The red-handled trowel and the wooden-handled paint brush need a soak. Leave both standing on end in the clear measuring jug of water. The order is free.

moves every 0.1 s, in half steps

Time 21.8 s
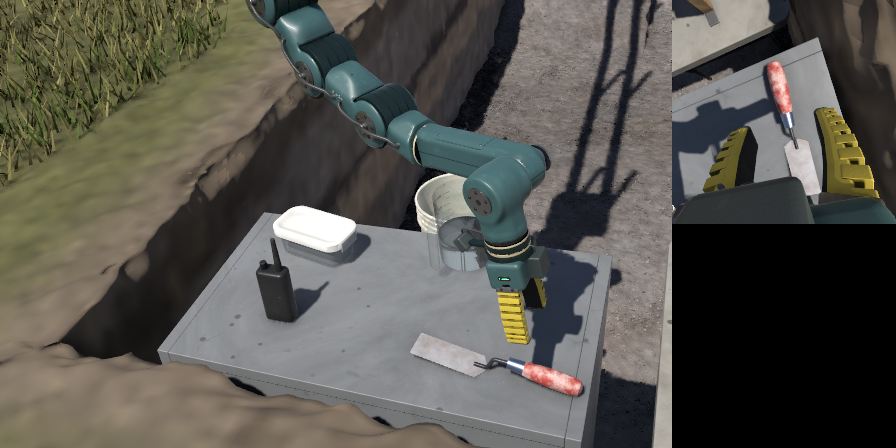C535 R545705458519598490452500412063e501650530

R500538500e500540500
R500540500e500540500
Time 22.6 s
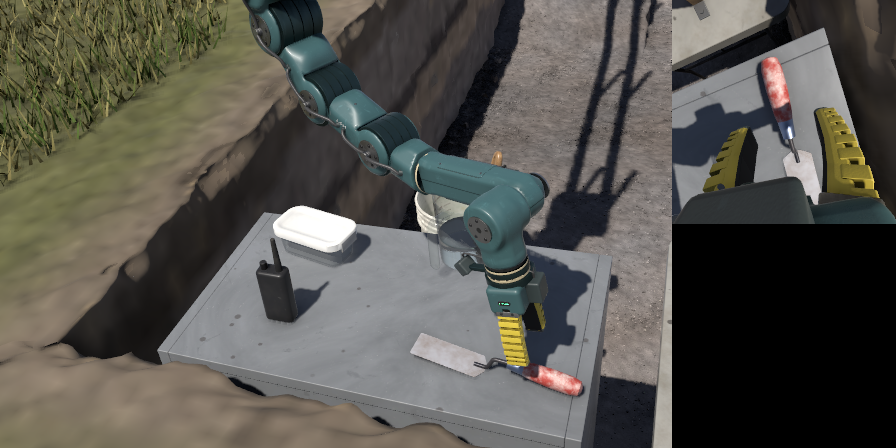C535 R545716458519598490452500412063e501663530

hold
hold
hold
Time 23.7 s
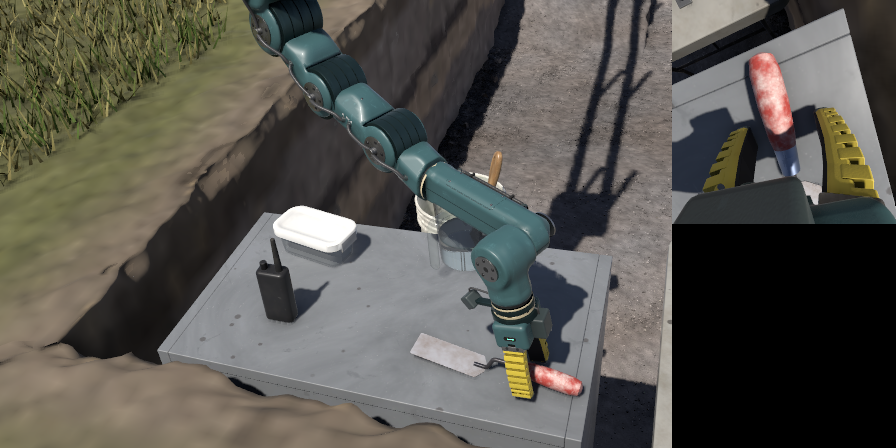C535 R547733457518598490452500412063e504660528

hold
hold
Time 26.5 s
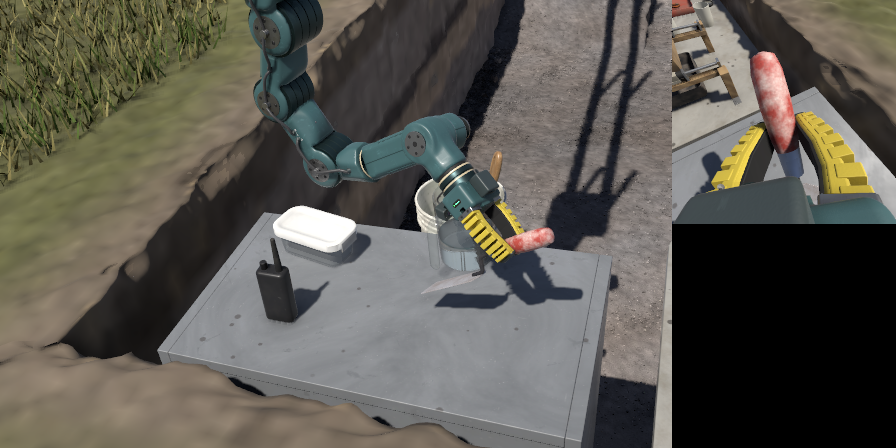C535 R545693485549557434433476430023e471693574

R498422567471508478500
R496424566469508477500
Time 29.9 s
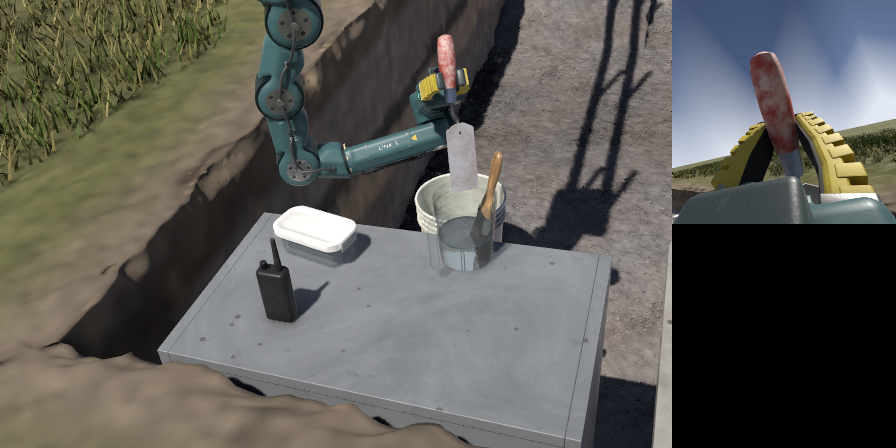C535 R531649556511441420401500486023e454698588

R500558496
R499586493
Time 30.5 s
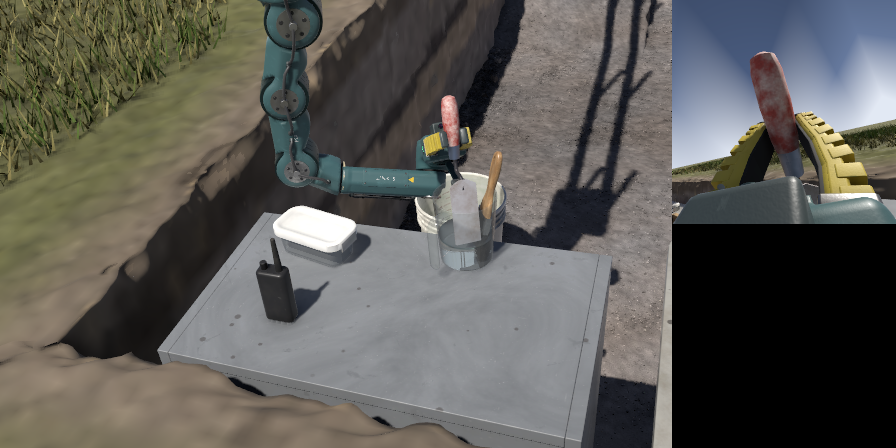C535 R531679553511440421401500486023e453699588

R501566494
R503548495
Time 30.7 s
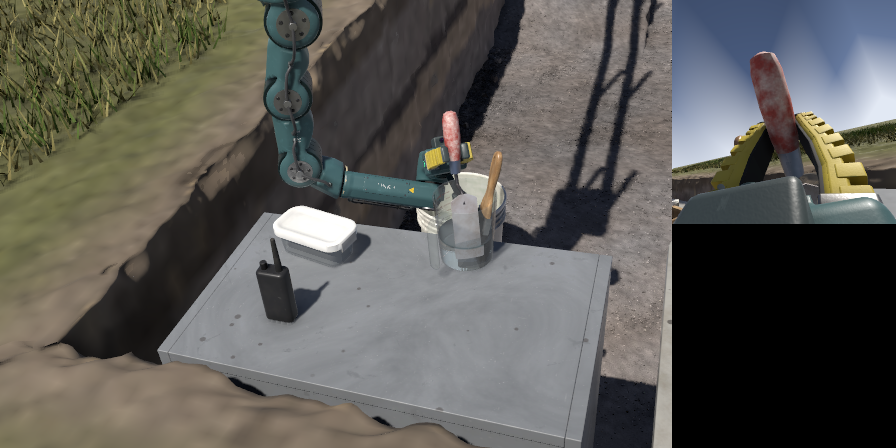C535 R531686553511440421401500486023e455700588

R502534496
R501522498502500501500
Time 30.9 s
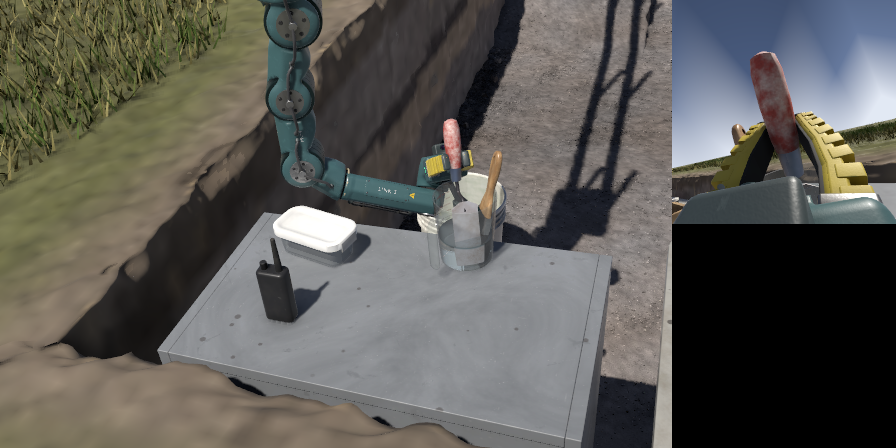C535 R532689552511441420401500486023e456700588

R501514498
hold
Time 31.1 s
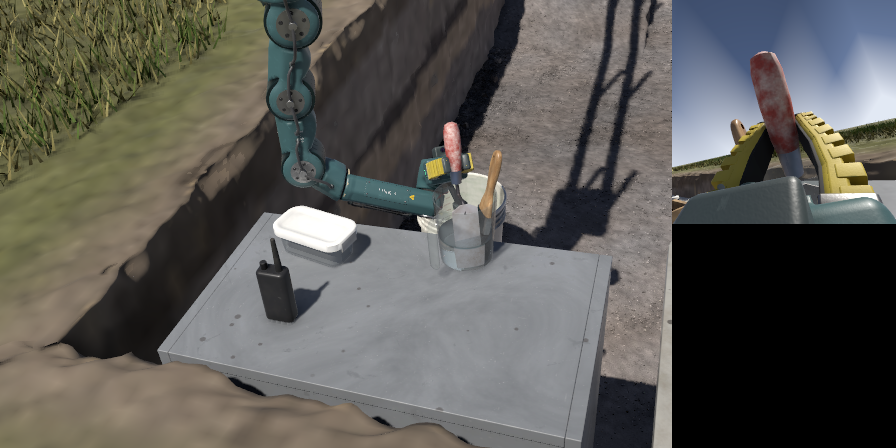C535 R532690552511441420401500486023e457700588

hold
R498500499
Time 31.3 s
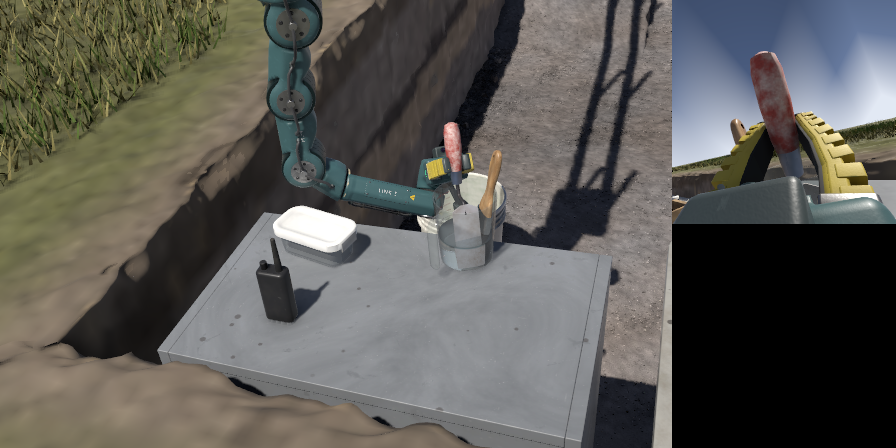C535 R532690552511441420401500486022e457700588

hold
hold
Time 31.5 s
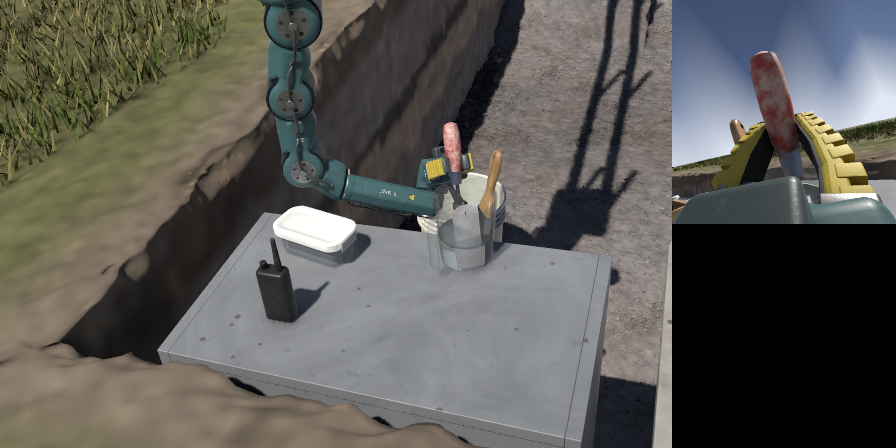C535 R532690552511441420401500486022e457700588

hold
R500502500500500500540
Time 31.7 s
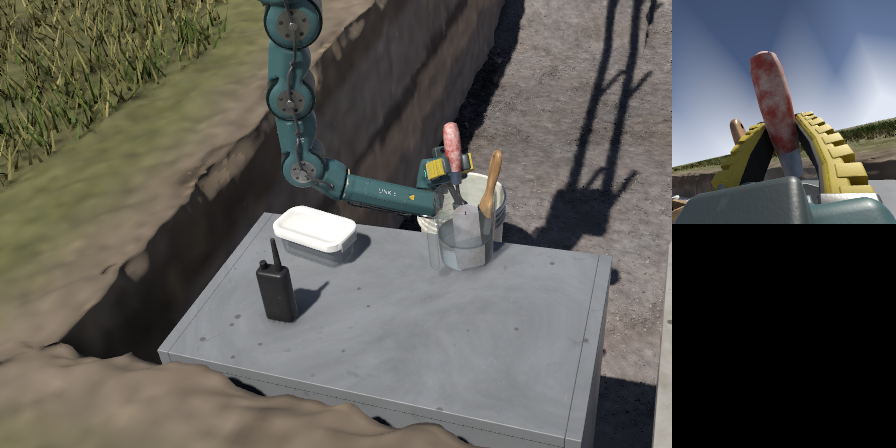C535 R532690552511441420401500486022e457700588

R500502500500500500540
R500500500500500500540
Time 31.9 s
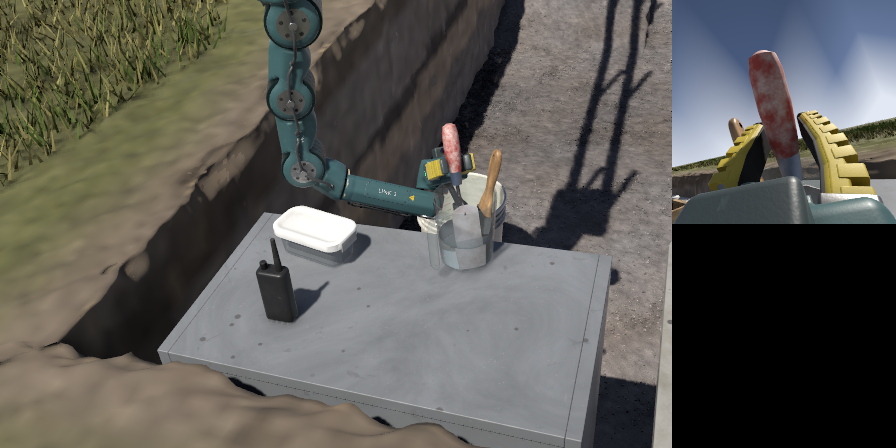C535 R532691552511441420401500486038e457700588

hold
hold
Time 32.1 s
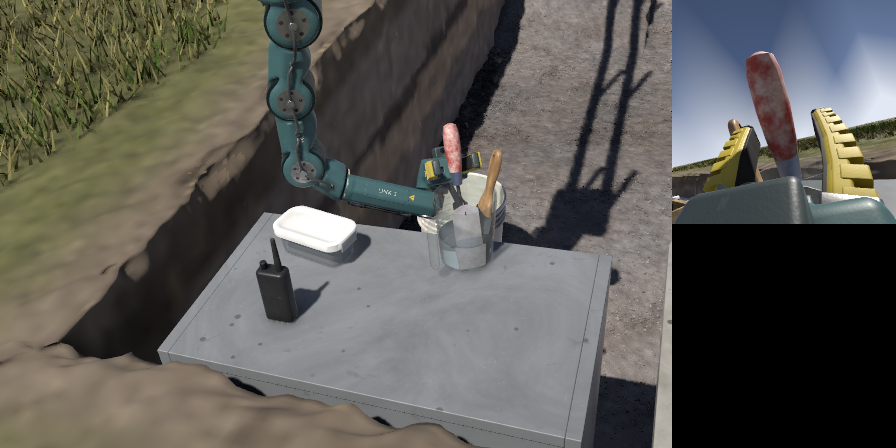C535 R532690552511441420401500486062e457700588

hold
hold
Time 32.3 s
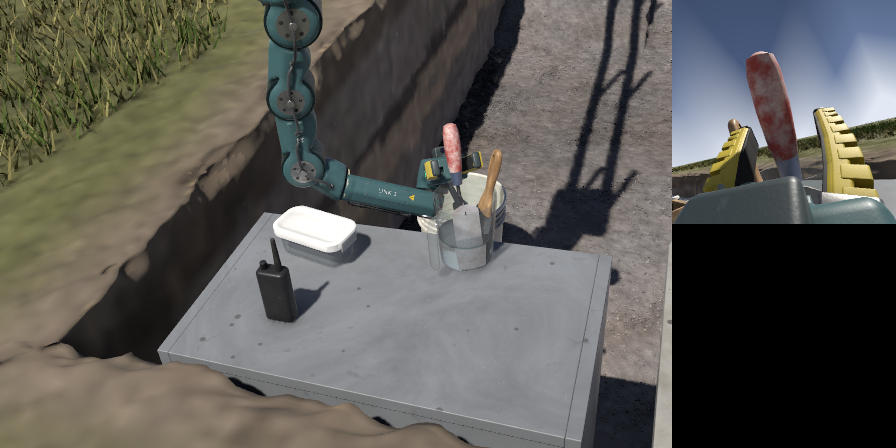C535 R532690552511441420401500486062e457700588

hold
hold
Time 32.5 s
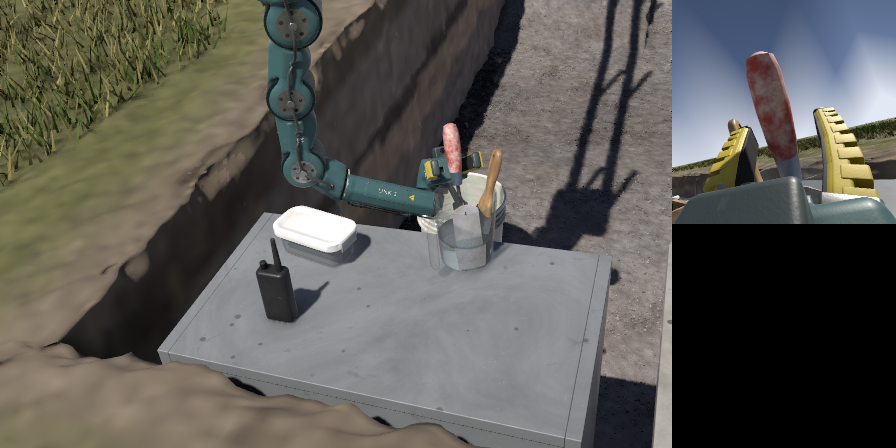C535 R532690552511441420401500486062e457700588

R496508525
R493512555
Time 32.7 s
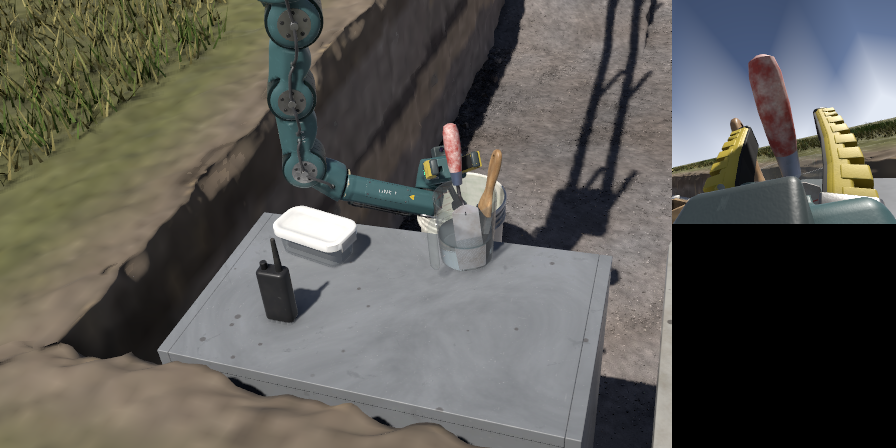C535 R531692556511441420401500486062e457700588

R490498583
R487476593
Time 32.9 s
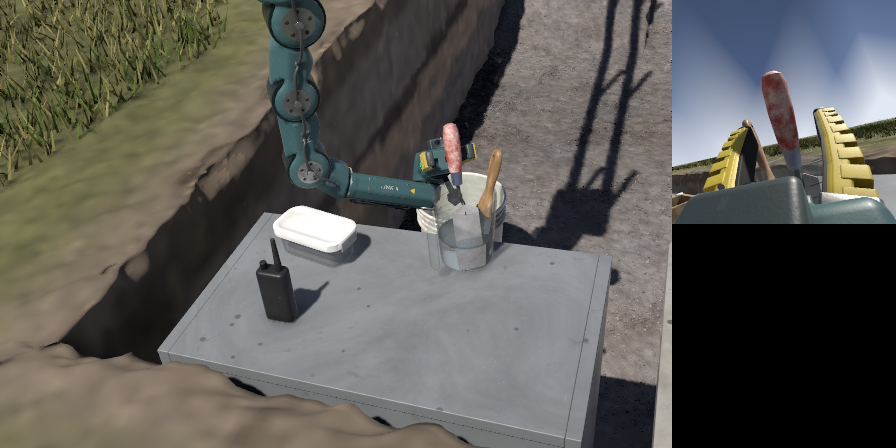C535 R530691563512441420401500486062e458700587

R487448588
R489428576
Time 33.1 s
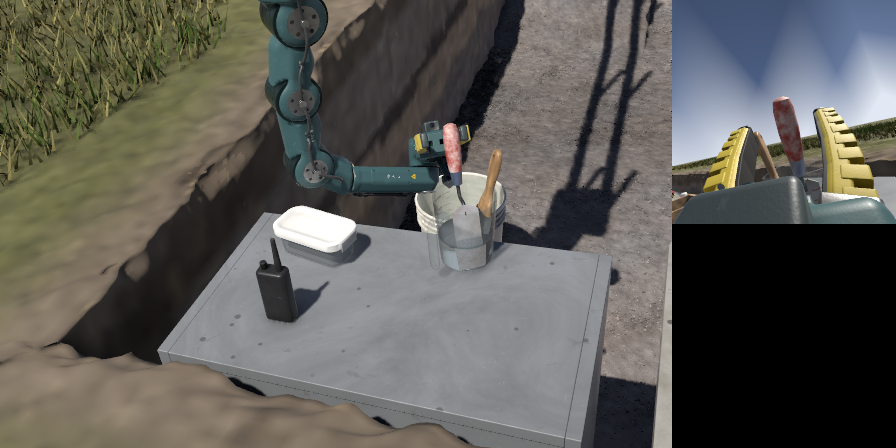C535 R529687572512441420401500486062e459700586

R491432559
R493450542
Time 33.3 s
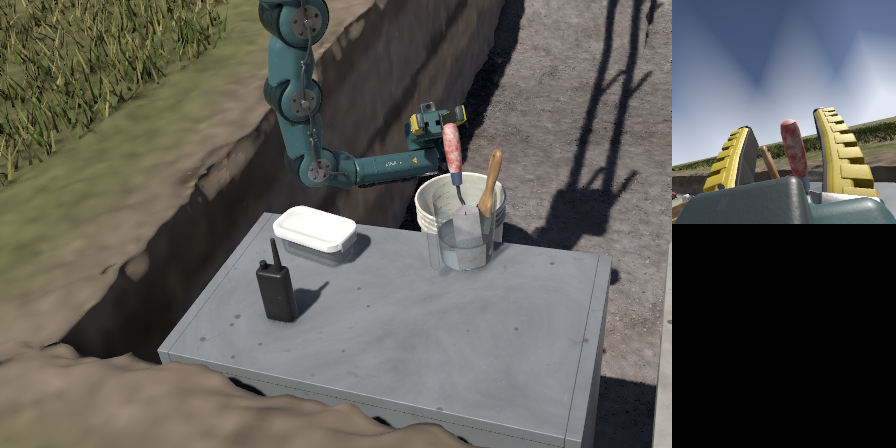C535 R528678580512442420401500486062e460700586

R496472520
R499490506
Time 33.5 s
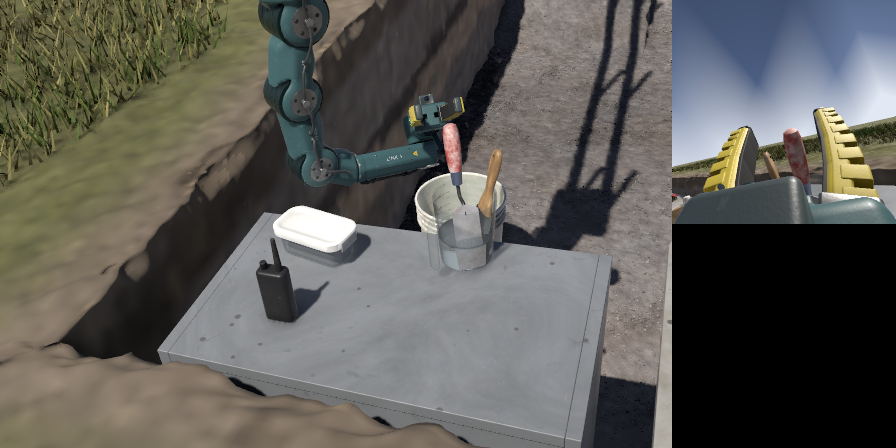C535 R527676582511441420401500486062e461700587

hold
hold
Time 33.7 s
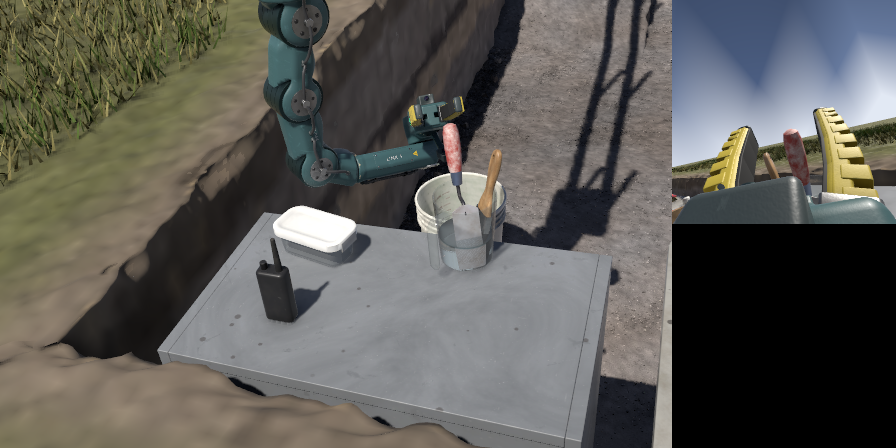C535 R527676582511441420401500486062e461700587

hold
hold
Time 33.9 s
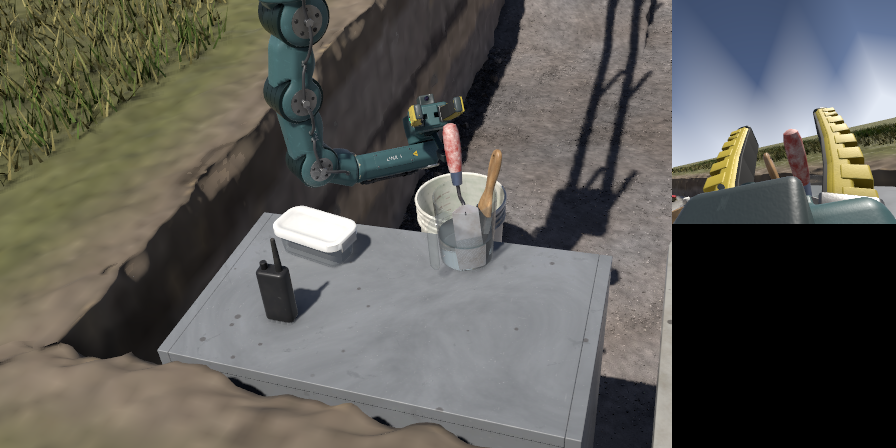C535 R527676582511441420401500486062e461700587

hold
hold
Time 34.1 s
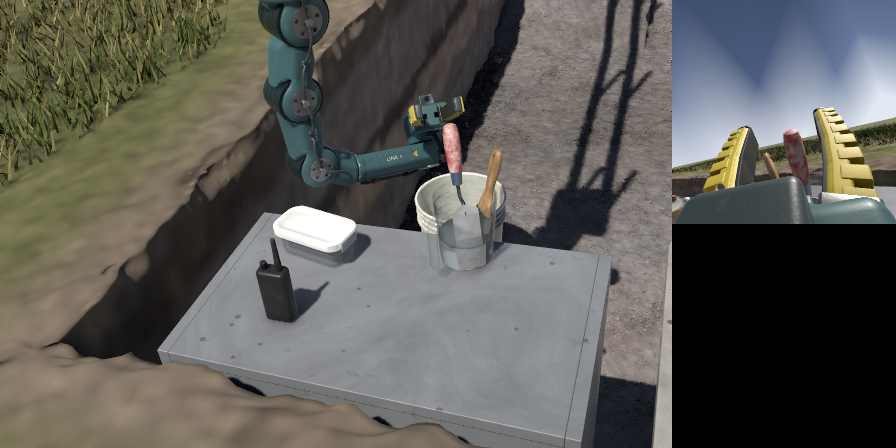C535 R527676582511441420401500486062e461700587

hold
hold
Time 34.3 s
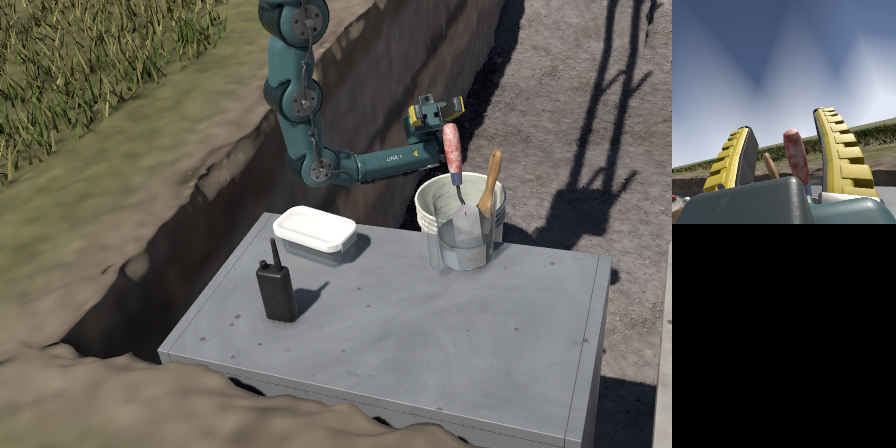C535 R527676582511441420401500486062e461700587

hold
hold
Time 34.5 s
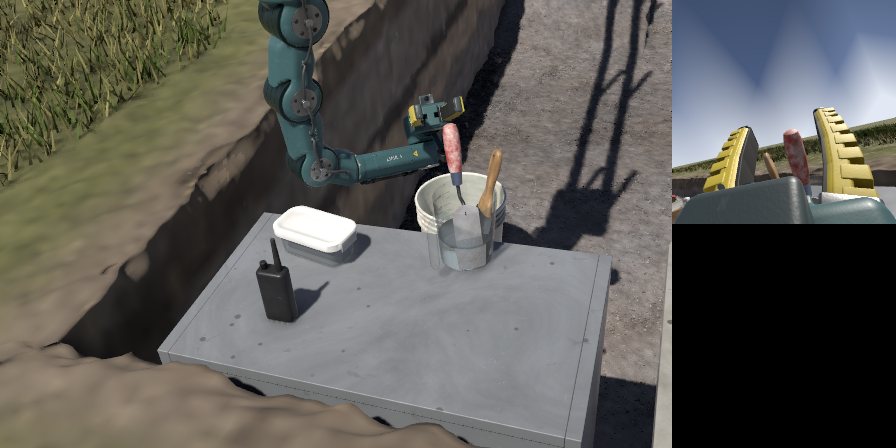C535 R527676582511441420401500486062e461700587

hold
hold
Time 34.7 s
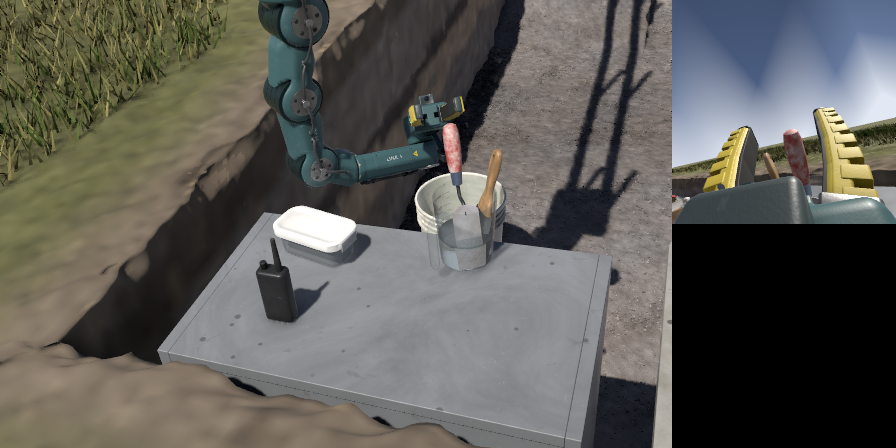C535 R527676582511441420401500486062e461700587

hold
hold
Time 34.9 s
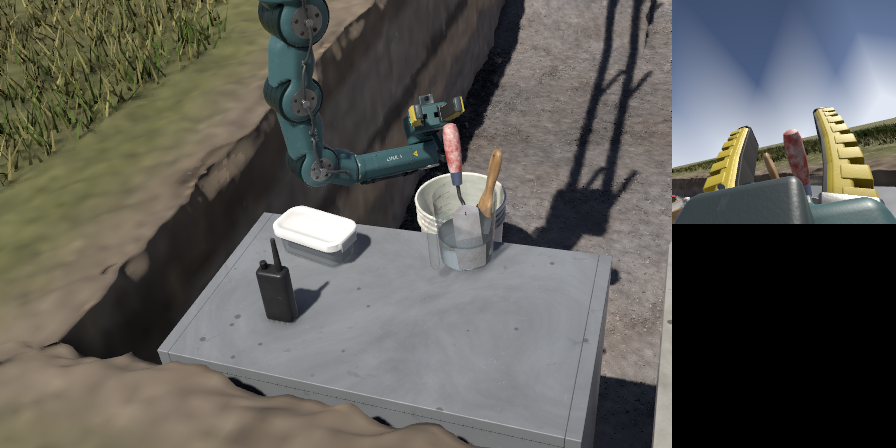C535 R527676582511441420401500486062e461700587

done
